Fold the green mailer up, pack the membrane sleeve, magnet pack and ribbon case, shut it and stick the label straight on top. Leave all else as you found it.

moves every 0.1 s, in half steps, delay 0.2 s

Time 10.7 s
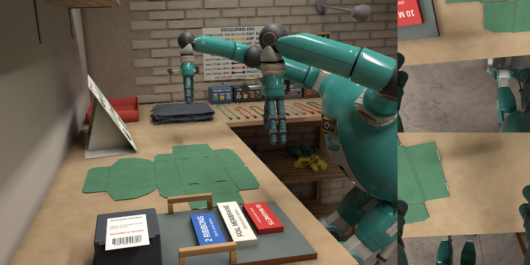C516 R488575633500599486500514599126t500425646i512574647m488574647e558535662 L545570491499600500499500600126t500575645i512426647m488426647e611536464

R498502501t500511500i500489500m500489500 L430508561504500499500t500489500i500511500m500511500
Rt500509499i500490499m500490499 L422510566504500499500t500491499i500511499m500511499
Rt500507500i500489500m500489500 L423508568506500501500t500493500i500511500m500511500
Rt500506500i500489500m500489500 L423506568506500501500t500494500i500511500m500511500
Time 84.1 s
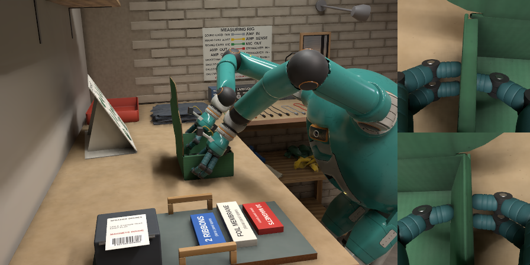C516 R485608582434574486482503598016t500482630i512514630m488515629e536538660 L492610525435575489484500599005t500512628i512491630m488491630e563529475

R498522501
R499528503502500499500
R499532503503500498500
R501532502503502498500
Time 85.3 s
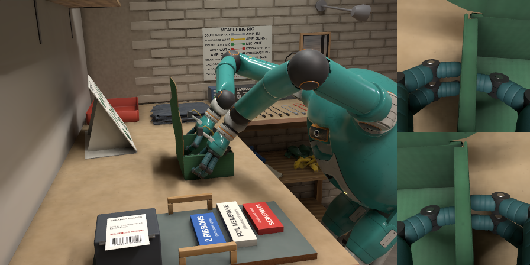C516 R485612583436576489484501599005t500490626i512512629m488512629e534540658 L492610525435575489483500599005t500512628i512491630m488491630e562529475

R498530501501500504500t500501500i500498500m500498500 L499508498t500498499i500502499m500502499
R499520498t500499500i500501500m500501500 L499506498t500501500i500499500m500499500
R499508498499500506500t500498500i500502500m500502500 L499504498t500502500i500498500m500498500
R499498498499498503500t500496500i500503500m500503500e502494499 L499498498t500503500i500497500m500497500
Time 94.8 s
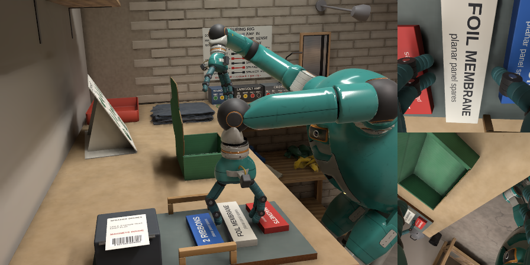C516 R515562600494590456562538569126t500425645i512574647m488574647e559530686 L518606444501600501401501485067t500541645i512457647m488458647e592543444

L509500499m500496500
L504498499i500502500m500497500
L500496500i500505499m500498500
L497494499i500505499m500499500e499492503
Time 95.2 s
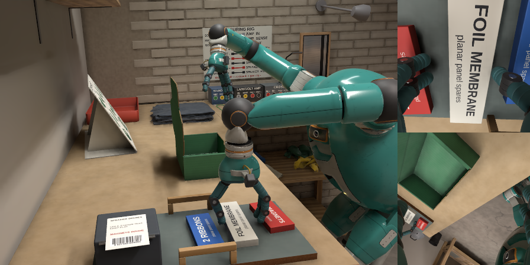C516 R515562600494590456562538569126t500425645i512574647m488574647e559530686 L520606444500600500401500485069t500541645i512455648m488456647e594543443

Li500504499m500503500
Lm500505499
hold
hold
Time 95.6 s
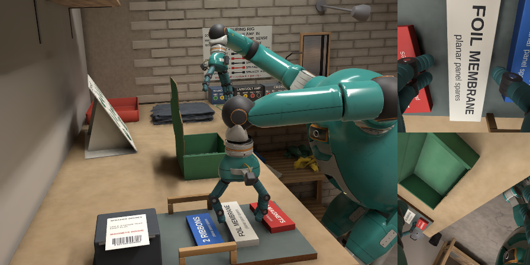C516 R515562600494590456562538569126t500425645i512574647m488574647e559530686 L519605444500600500401500485066t500541645i512460646m488457647e594542443

L494502499t500497500i500504500m500504500
L490502500i500503500m500502500
L493506500t500488498i500509499m500509499
L497510499t500497500i500502500m500502500
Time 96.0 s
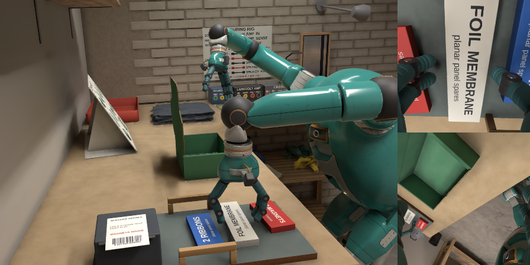C516 R515562600494590456562538569126t500425645i512574647m488574647e559530686 L518606444500600500401500485060t500538645i512462646m488461646e593542444

L500514500t500490499i500508500m500508500
L500514500t500505501i500498501m500499501
hold
Lt500507501i500496500
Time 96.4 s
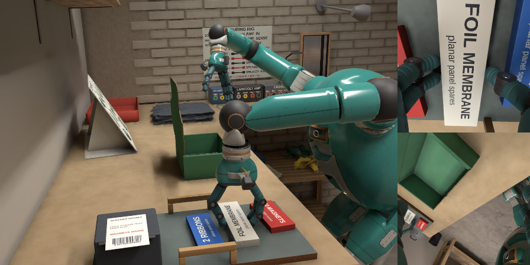C516 R515562600494590456562538569126t500425645i512574647m488574647e559530686 L518608444500600500401500485048t500532645i512467646m488467646e592542444

Lt500503500
Li500497500
Lt500499500i500499500
hold
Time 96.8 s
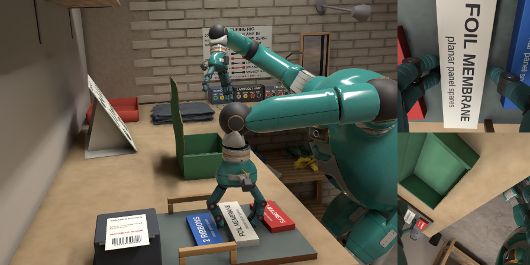C516 R515562600494590456562538569126t500425645i512574647m488574647e559530686 L518608444500600500401500485057t500537645i512463647m488464647e592543444

Li500501500
L502500499
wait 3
L500502500t500495500i500505500m500505500
L500504500
Lt500495500i500505500m500505500
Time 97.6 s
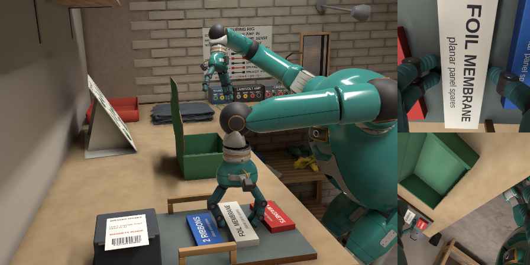C516 R515562600494590456562538569126t500425645i512574647m488574647e559530686 L518608444500600500401500485053t500535646i512465647m488465647e592543444

Lt500495500i500505500m500505500
Lt500498500i500505500m500505500
Lt500499500i500501500m500501500
Lt500496499i500503499m500503499
L497498499t500492498i500505499m500505499
L499472498t500490498i500507499m500507499
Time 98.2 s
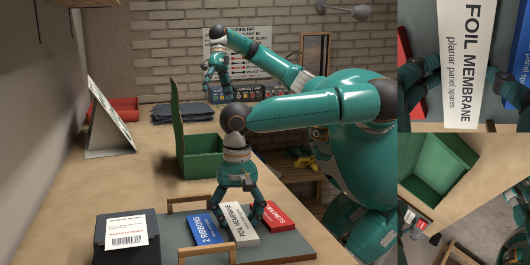C516 R515562600494590456562538569126t500425645i512574647m488574647e559530686 L518608444500600500401500485048t500532646i512468647m488468647e592543444

L500438500m500507499
L500416500t500491498i500507499m500508499
L499412503
L497424509
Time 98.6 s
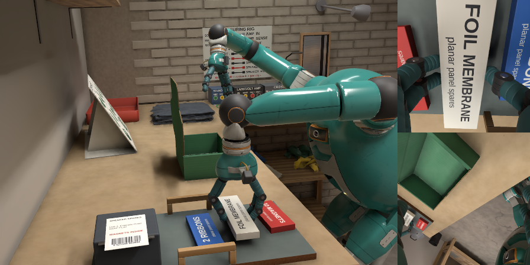C516 R515562600494590456562538569126t500425645i512574647m488574647e559530686 L518599444500600500401500485045t500531645i512468646m488469647e593540444

L497440517e492476513
L496458532
L493474549
L488488574
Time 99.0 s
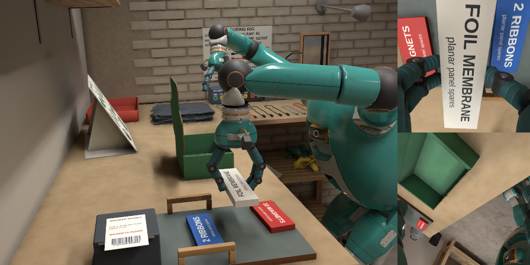C516 R515562600494590456562538569126t500425645i512574647m488574647e559530686 L518584446499600500401499485045t500531645i512468646m488469647e591535447

L484496596
L481502613499498498500
L480504623e457480537
L480504626e456478542
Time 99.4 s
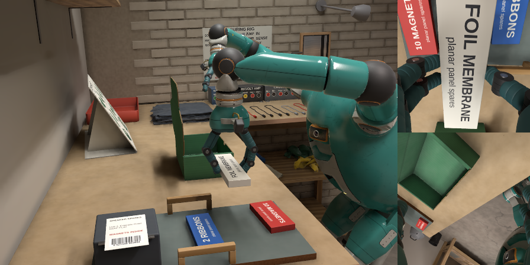C516 R515562600494590456562538569126t500425645i512574647m488574647e559530686 L514581464500600500401500485045t500531645i512468646m488469647e585533451

L480502623
L480502623
L482504625
L482504625e448486565
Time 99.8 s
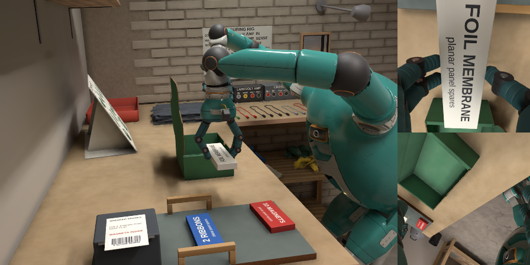C516 R515562600494590456562538569126t500425645i512574647m488574647e559530686 L509582492500600500401500484045t500531645i512468646m488469647e574529461

L480504623e449486574
L482504625e449490581
L482506625
L480504623
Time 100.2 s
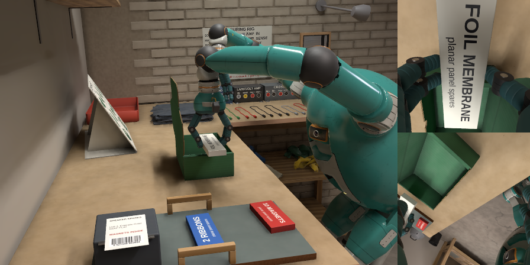C516 R515563600494590456562538569126t500425645i512574647m488574647e559530686 L504583523500600500401500484045t500531645i512468646m488469647e563527478

L481504617
L485502598
L490502573
L494502541
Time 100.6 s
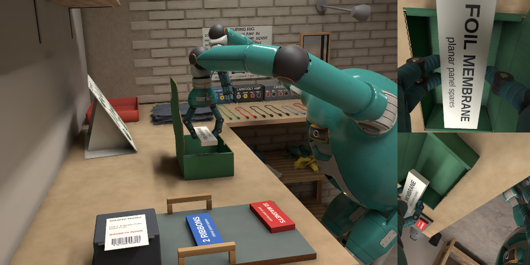C516 R515562600494590456562538569126t500425645i512574647m488574647e559530686 L500584549500600500401500484045t500531645i512468646m488469647e554528497

hold
hold
hold
L502524499
